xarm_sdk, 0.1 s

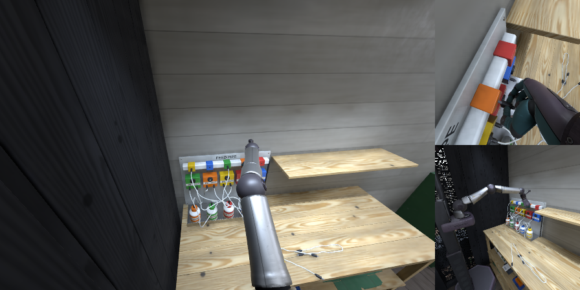R 816 -153 393, 45 44 -77, -1 -86 -50, 1, tips 18 35 106, 18 57 108, 7 45 63, -10 43 56, -22 42 51. Base. Camera 34 142 1011, 87 -11 -47, -13 -99 0
arm.set_servo_cartesian([816.4, -153.3, 393.0, -147.0, -22.5, -14.9])
arm.set_gripper_position(8)
arm.move_thumb(17.6, 34.7, 105.9)
arm.move_index(18.5, 56.6, 107.9)
arm.move_middle(6.8, 44.7, 63.0)
arm.move_ring(-10.0, 43.4, 55.8)
arm.move_little(-21.9, 41.9, 50.9)
base.move(0.0, 0.0, 0.0)

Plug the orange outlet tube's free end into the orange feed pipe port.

arm.set_servo_cartesian([819.6, -154.3, 396.2, -147.1, -22.0, -15.9])
arm.set_gripper_position(0)
arm.move_thumb(20.5, 54.9, 93.2)
arm.move_index(23.5, 36.6, 93.5)
arm.move_middle(6.8, 44.3, 63.2)
arm.move_ring(-10.1, 43.6, 55.6)
arm.move_little(-21.5, 41.9, 50.9)
base.move(0.2, -0.1, 0.0)
